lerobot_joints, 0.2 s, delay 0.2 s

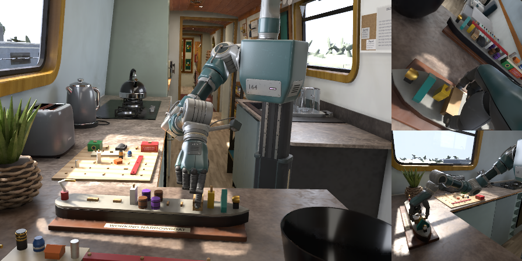R joints 45 8 -47 84 28 -73 17, 608 95 72, 1 2 -100, 85 52 2, 31, tips 15 15 124, 15 77 125, 7 45 63, -10 43 56, -22 42 51. Torso joints 812. Base. Camera 1282 546 419, -80 -56 -21, -57 82 4
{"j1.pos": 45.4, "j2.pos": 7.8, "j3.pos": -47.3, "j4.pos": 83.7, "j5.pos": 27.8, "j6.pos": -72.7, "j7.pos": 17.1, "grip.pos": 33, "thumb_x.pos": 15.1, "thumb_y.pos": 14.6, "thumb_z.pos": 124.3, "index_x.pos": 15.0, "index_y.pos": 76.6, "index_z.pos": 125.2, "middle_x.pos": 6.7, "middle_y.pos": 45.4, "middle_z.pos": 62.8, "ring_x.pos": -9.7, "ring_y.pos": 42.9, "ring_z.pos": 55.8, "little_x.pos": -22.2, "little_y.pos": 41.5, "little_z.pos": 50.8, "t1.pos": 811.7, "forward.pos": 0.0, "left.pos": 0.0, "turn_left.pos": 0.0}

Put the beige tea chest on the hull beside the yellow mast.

{"j1.pos": 45.3, "j2.pos": 7.9, "j3.pos": -47.3, "j4.pos": 84.3, "j5.pos": 27.8, "j6.pos": -73.3, "j7.pos": 17.4, "grip.pos": 37, "thumb_x.pos": 15.1, "thumb_y.pos": 11.6, "thumb_z.pos": 124.4, "index_x.pos": 15.0, "index_y.pos": 79.1, "index_z.pos": 125.4, "middle_x.pos": 6.7, "middle_y.pos": 45.5, "middle_z.pos": 62.7, "ring_x.pos": -9.8, "ring_y.pos": 43.1, "ring_z.pos": 55.7, "little_x.pos": -21.9, "little_y.pos": 41.5, "little_z.pos": 50.7, "t1.pos": 811.6, "forward.pos": 0.0, "left.pos": 0.1, "turn_left.pos": 0.0}
